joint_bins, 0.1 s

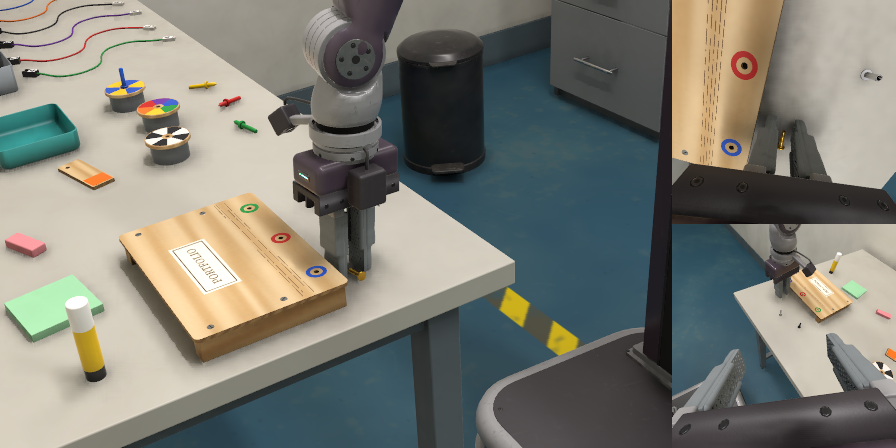R joints 25 39 41 120 -68 -60 140, 354 -131 216, 47 66 -58, 88 -40 26, 94. L joints -6 76 32 42 -2 25 106, 538 144 14, 8 1 -100, -99 -15 -8, 19. Torso joints 873. Camera 867 920 543, -33 -80 -50, -90 43 -9

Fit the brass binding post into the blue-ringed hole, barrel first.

128 128 128 128 128 128 128 255 129 126 129 130 128 127 127 51 128
